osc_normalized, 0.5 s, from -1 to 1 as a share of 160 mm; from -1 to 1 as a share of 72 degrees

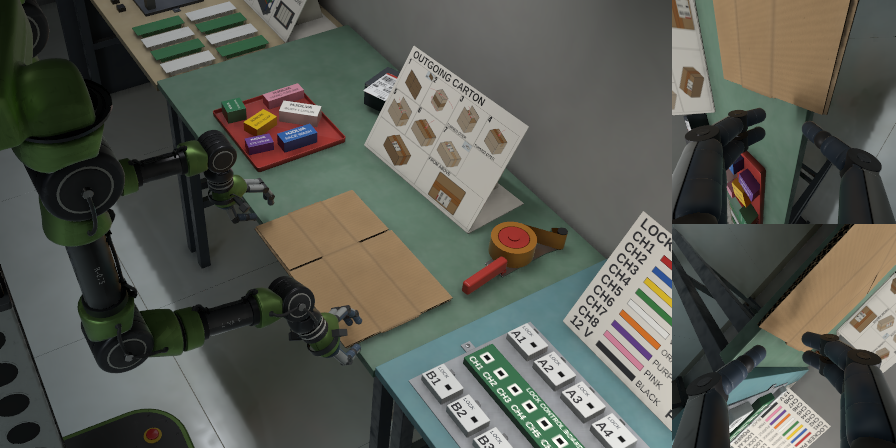R 561 -203 47, 72 25 -65, 26 77 58, 39, tips 0 -29 146, 12 28 147, -12 28 147. L 536 245 54, 67 5 -74, -74 -6 -67, 39, tips 0 29 146, 12 -28 146, -12 -28 146. Base. Camera -26 -1244 1513, 33 64 -69, 89 -45 1

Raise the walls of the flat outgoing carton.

[0.017, 0.104, -0.051, 0.000, 0.000, 0.000, 0.37, 0.000, 0.000, 0.000, 0.000, 0.000, 0.000, 0.000, 0.000, 0.000, 0.038, -0.056, -0.071, 0.000, 0.000, 0.000, 0.37, 0.000, 0.000, 0.000, 0.000, 0.000, 0.000, 0.000, 0.000, 0.000, 0.000, 0.000, 0.000]
